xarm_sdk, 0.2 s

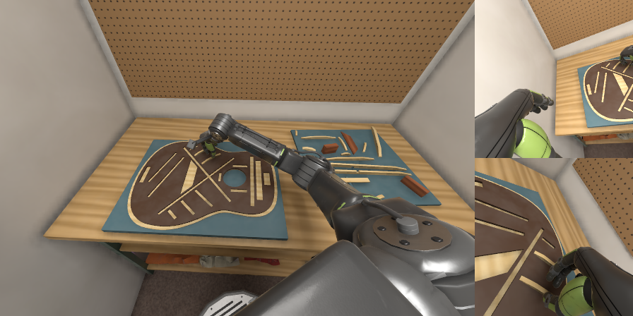R 608 -196 920, 2 -8 -100, 99 14 1, 15, tips 15 33 124, 23 64 125, 6 62 125, -10 40 65, -21 39 59. L 390 283 1287, -5 -16 -99, -99 17 2, 96, tips 15 12 123, 21 -106 124, 4 -106 125, -13 -107 122, -28 -104 102. Base. Head -29 46. Camera 92 -38 1434, 61 -33 -72, -48 -88 0
right.set_servo_cartesian([608.3, -195.7, 919.8, 179.6, 4.5, 98.0])
right.set_gripper_position(134)
right.move_thumb(15.3, 32.9, 124.0)
right.move_index(23.4, 64.4, 125.4)
right.move_middle(6.2, 61.7, 125.1)
right.move_ring(-9.9, 40.5, 65.3)
right.move_little(-21.4, 39.0, 59.0)
left.set_servo_cartesian([389.6, 283.5, 1287.0, 178.9, -9.5, -99.5])
left.set_gripper_position(850)
left.move_thumb(15.1, 12.0, 123.1)
left.move_index(21.1, -105.7, 124.2)
left.move_middle(4.0, -106.2, 125.3)
left.move_ring(-12.5, -106.9, 121.6)
left.move_little(-28.1, -104.4, 102.2)
base.move(0.0, 0.0, 0.0)
head.move(-28.6, 45.7)

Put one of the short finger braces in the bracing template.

right.set_servo_cartesian([608.7, -196.3, 923.6, 179.6, 4.5, 98.0])
right.set_gripper_position(162)
right.move_thumb(15.3, 29.9, 123.8)
right.move_index(23.4, 63.1, 125.0)
right.move_middle(6.2, 62.8, 125.1)
right.move_ring(-10.0, 40.6, 66.2)
right.move_little(-20.4, 38.9, 59.3)
left.set_servo_cartesian([389.6, 283.4, 1287.0, 178.9, -9.5, -99.5])
head.move(-28.5, 45.7)
